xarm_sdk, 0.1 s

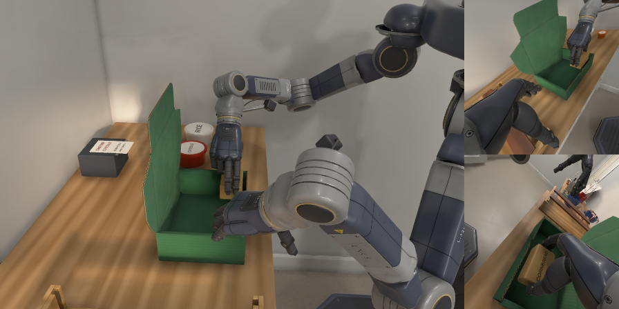R 488 -22 104, 0 0 -100, -1 100 0, 80, tips 16 -1 125, 24 94 126, 6 94 125, -10 43 56, -22 41 51. L 430 283 191, -17 -30 -94, -87 49 0, 96, tips 15 12 123, 21 -106 124, 4 -106 125, -13 -107 122, -28 -104 102. Base. Camera 458 761 608, 4 -87 -48, -100 -5 2
right.set_servo_cartesian([487.7, -22.0, 104.3, 179.9, -0.1, -179.7])
right.set_gripper_position(708)
right.move_thumb(15.5, -0.9, 124.8)
right.move_index(23.6, 94.0, 125.7)
right.move_middle(5.6, 94.1, 125.4)
right.move_ring(-9.9, 43.4, 55.8)
right.move_little(-21.8, 41.5, 51.2)
left.set_servo_cartesian([429.8, 282.6, 191.2, -179.9, -20.2, -119.5])
left.set_gripper_position(850)
left.move_thumb(15.1, 12.0, 123.1)
left.move_index(21.1, -105.7, 124.2)
left.move_middle(4.0, -106.2, 125.3)
left.move_ring(-12.5, -106.9, 121.5)
left.move_little(-28.1, -104.4, 102.2)
base.move(0.0, 0.0, 0.0)

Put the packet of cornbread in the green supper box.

right.set_servo_cartesian([487.4, -23.0, 79.4, 179.9, -0.2, -179.7])
right.set_gripper_position(580)
right.move_thumb(15.3, 10.9, 126.1)
right.move_index(23.0, 87.2, 126.2)
right.move_middle(5.4, 88.2, 125.3)
right.move_ring(-10.1, 43.6, 55.6)
right.move_little(-21.1, 40.6, 52.0)
left.set_servo_cartesian([430.1, 282.7, 191.2, -179.9, -20.2, -119.5])
base.move(0.0, 0.1, 0.0)
